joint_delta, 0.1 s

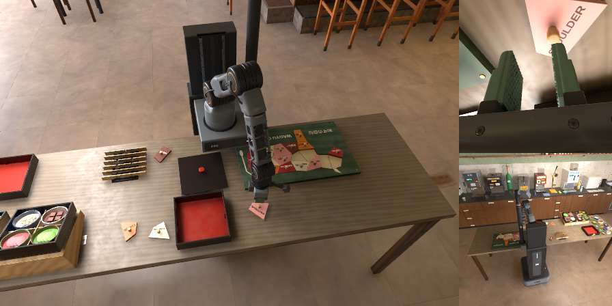R joints -14 39 116 1 25 -64, 445 97 60, -1 0 -100, 97 -23 -1, 32. Torso joints 564. Base. Camera 1076 -150 1148, -63 12 -77, 19 98 0

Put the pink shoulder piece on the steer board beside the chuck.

R525527481489490438500 B500500500
